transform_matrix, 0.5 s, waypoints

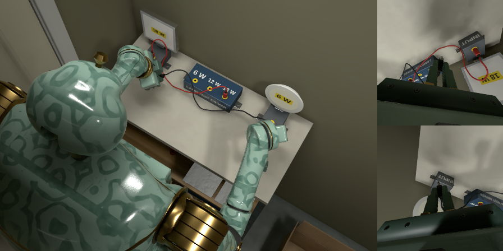R 469 -246 986, 49 -2 -87, -52 79 -31, 12. L 459 160 986, 43 -9 -90, 66 71 25, 12. Base. Camera -103 -314 2166, 36 23 -91, 54 -84 0
right matrix: -0.697 -0.522 0.492 0.469 -0.607 0.795 -0.016 -0.246 -0.382 -0.310 -0.871 0.986; gripper: 0.012
left matrix: -0.617 0.658 0.432 0.459 0.697 0.711 -0.088 0.160 -0.365 0.246 -0.898 0.986; gripper: 0.012
base: 0.000 0.000 0.000

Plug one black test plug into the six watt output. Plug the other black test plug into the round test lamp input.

right matrix: -0.642 -0.147 0.752 0.514 -0.171 0.984 0.047 -0.232 -0.747 -0.099 -0.657 0.976; gripper: 0.000
left matrix: -0.600 0.390 0.699 0.512 0.322 0.917 -0.235 0.096 -0.732 0.084 -0.676 0.976; gripper: 0.000
